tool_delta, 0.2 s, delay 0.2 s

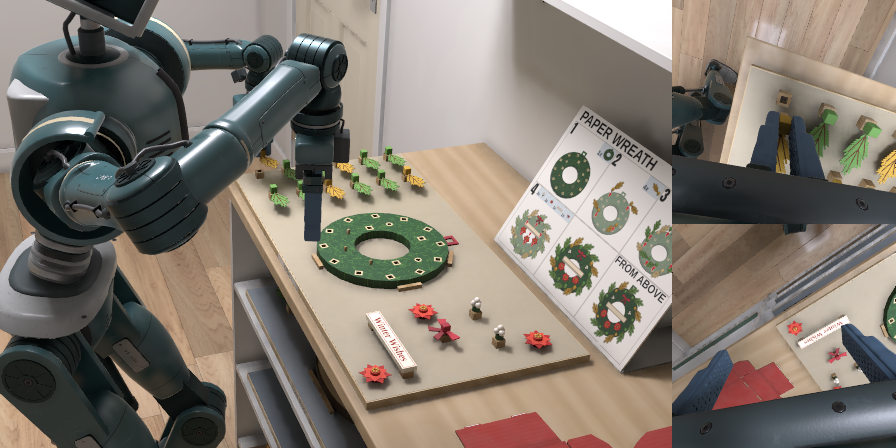R -10 628 1135, 0 100 0, 0 0 100, 110. L -124 855 1790, -2 100 5, 91 0 42, 12. Base. Camera 1778, 2 50 87, 100 -3 0

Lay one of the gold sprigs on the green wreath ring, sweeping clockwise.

R500500500 L434507492500499428499
